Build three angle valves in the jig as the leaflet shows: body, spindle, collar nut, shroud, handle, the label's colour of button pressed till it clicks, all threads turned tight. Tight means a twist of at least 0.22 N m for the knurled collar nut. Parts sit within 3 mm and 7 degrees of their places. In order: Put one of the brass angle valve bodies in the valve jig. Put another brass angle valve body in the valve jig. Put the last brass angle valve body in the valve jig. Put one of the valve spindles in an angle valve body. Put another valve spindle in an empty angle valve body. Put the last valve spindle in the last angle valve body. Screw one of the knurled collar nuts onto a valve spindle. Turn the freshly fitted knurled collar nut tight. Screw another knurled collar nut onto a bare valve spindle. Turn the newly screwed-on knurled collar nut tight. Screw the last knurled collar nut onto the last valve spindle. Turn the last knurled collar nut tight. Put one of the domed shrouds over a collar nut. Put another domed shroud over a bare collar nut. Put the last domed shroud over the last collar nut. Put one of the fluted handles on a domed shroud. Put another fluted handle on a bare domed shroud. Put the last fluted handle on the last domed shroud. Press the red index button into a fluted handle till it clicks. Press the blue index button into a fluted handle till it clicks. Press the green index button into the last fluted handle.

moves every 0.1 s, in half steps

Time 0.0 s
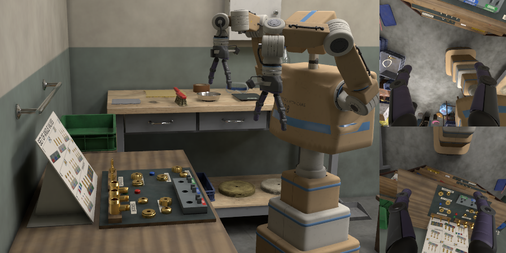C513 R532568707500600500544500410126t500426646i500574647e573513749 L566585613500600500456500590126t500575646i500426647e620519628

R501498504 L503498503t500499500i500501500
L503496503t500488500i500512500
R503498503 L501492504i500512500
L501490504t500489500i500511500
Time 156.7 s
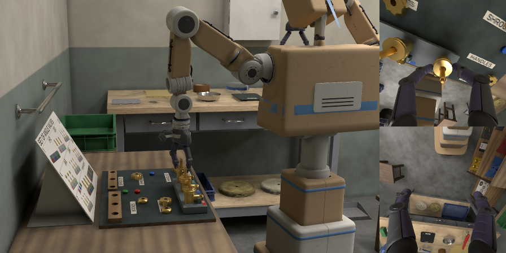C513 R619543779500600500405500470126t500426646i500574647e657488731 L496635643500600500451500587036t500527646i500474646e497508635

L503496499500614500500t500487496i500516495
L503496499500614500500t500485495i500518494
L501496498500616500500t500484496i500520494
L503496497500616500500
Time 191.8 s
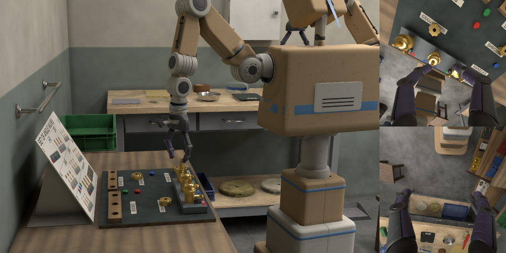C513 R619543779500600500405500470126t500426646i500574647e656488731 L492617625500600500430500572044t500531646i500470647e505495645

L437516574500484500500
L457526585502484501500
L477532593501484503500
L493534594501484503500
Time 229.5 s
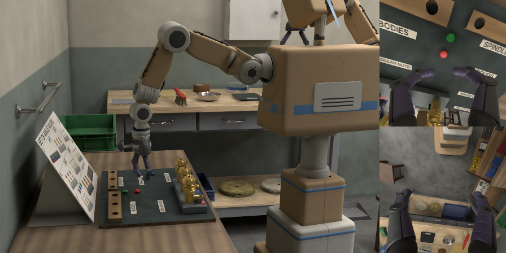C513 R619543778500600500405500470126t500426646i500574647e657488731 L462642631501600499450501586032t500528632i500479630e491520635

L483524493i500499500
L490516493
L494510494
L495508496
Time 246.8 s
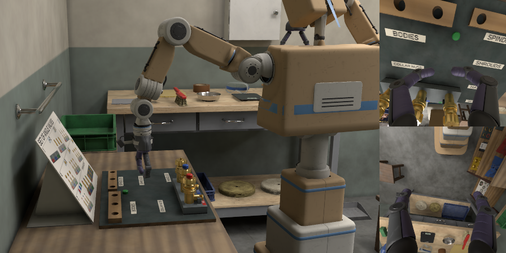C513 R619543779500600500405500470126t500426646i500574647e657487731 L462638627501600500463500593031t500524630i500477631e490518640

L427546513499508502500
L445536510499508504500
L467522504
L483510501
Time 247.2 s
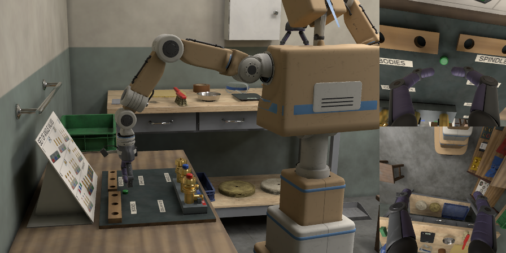C513 R618543779500600500405500470126t500426646i500574647e657487731 L450646629501600500468500595031t500524630i500477631e485530640

L492504500499502502500
L498500499
hold
hold
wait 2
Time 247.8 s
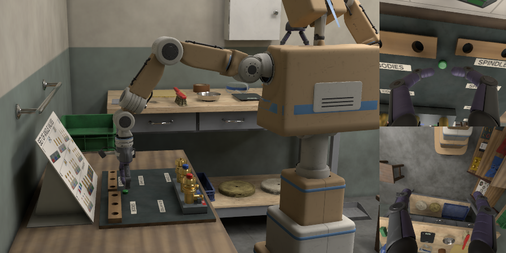C513 R619543779500600500405500470126t500426646i500574647e657487731 L448647629500600500469500595031t500524630i500477631e485531640

L503506499502500501500
L503516499
L503522499
L503520499t500494500i500505500
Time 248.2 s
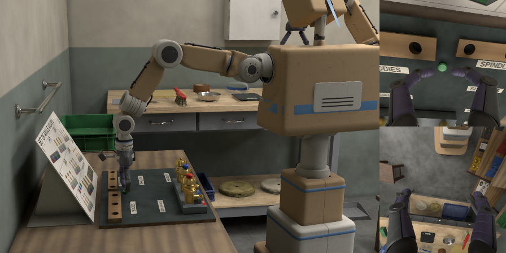C513 R619543778500600500405500470126t500426646i500574647e657487731 L448650629500600501469499595031t500524630i500477631e484534639

L504516499
L503508499i500505500
L503502499t500498500i500505500
Lt500498500i500505500
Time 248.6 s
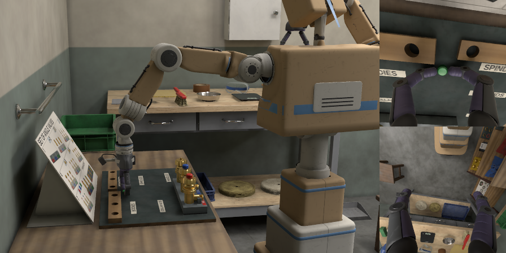C513 R619543779500600500405500470126t500426646i500574647e657487731 L448653629500600501469499595019t500518630i500482631e484537639

Lt500498500i500505500
Lt500501500i500501499
Lt500496497i500510494
Lt500489493i500518488
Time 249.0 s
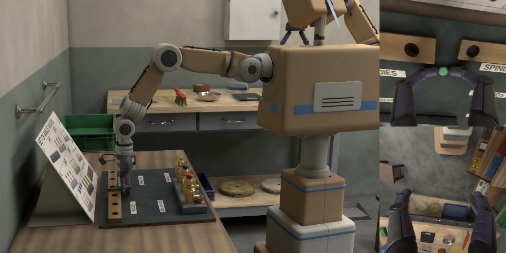C513 R619543779500600500405500470126t500426646i500574647e657487731 L448653629500600501469499595016t500518630i500485630e484537639

Lt500485491i500523485
Li500521486
L504494499t500485492i500523485
L508476500
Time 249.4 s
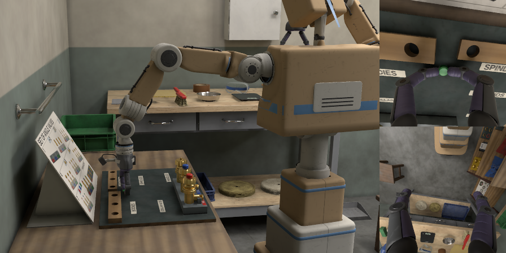C513 R619543779500600500405500470126t500426646i500574647e657487731 L448653629500600501469499595014t500516629i500486630e484536639

L516454503
L539438510t500485491i500524484
L562432515
L576432520
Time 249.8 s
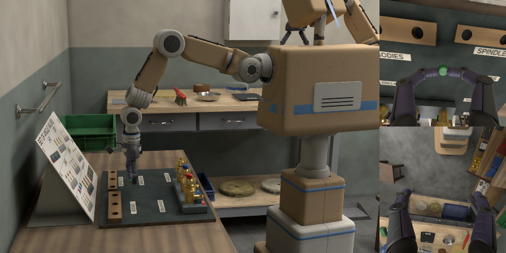C513 R619543779500600500405500470126t500426646i500574647e657487731 L456642631499600500469499595013t500516629i500486630e487523641

L579436523
L583440524
L585446524
L591450524
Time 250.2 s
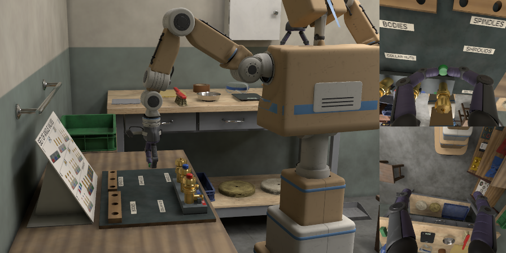C513 R619543778500600500405500470126t500426646i500574647e657487731 L472630636499600500469500595013t500516629i500486630e495507644

L593456525
L586468525
L577478522
L554488515
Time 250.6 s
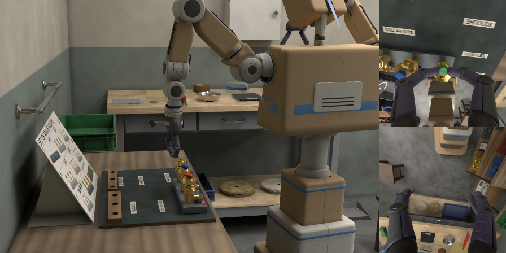C513 R619543779500600500405500470126t500426646i500574647e656487731 L490623642499600500469499595013t500516629i500486630e503497646

L537496509
L523500505
L514500502
hold
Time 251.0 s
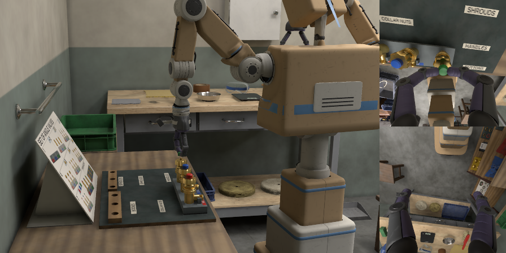C513 R619543778500600500405500470126t500426646i500574647e656487731 L495623643500600500469499595013t500516629i500486630e503496646

hold
hold
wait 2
L503500497
L503504497498500499500
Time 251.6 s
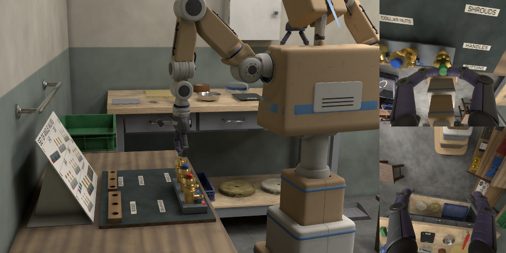C513 R619543779500600500405500470126t500426646i500574647e657487731 L496623643500600500469500595013t500516629i500486630e503497646

L503506499
L501506498
L503508499
L503508497
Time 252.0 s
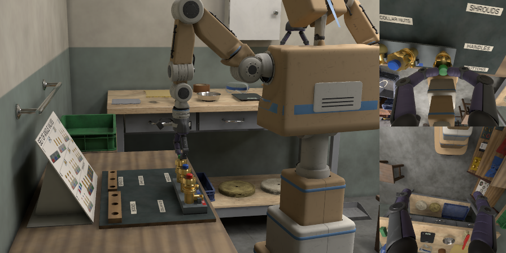C513 R619543779500600500405500470126t500426646i500574647e657487731 L496626643500600500469500595013t500516629i500486630e501499646

L503508499
L503508499
L503506499
hold
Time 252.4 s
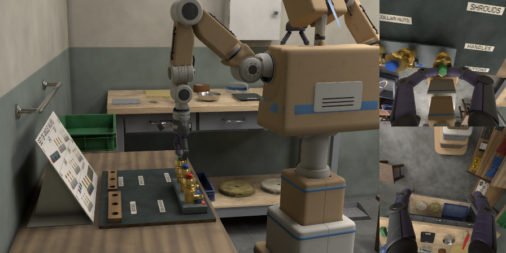C513 R619543779500600500405500470126t500426646i500574647e656487731 L496627643500600500469500595013t500516628i500486630e500500645

hold
L501500496t500493497i500514493
L501498496t500500501i500501500
Lt500502500i500498500
L503498499t500504500i500496500
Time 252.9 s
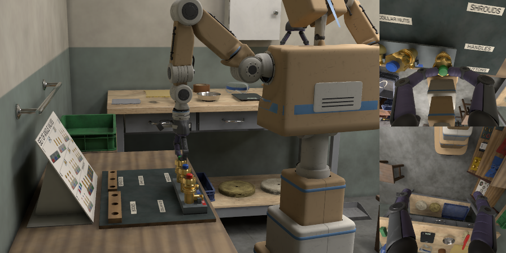C513 R619543778500600500405500470126t500426646i500574647e656488731 L495627643500600500469500595017t500518629i500484631e500500645

Lt500507501i500492500
Lt500508502i500492500
Lt500503501i500495500
hold
